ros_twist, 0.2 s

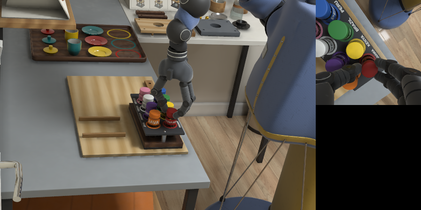R 507 258 127, -6 4 -100, -87 49 7, 24, tips 0 -24 176, 15 22 178, -15 23 178. Base. Camera 728 1701 960, -10 -86 -49, -99 4 13

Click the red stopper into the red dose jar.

twist: {linear: {x: -0.003, y: -0.002, z: -0.048}, angular: {x: 0.00, y: 0.00, z: 0.00}}
gripper: {position: 0.008}
thumb: {thumb_x: 0.000, thumb_y: 0.000, thumb_z: 0.000}
index: {index_x: 0.000, index_y: 0.000, index_z: 0.000}
middle: {middle_x: 0.000, middle_y: 0.000, middle_z: 0.000}
cmd_vel: {linear: {x: 0.000, y: 0.000}, angular: {z: 0.00}}
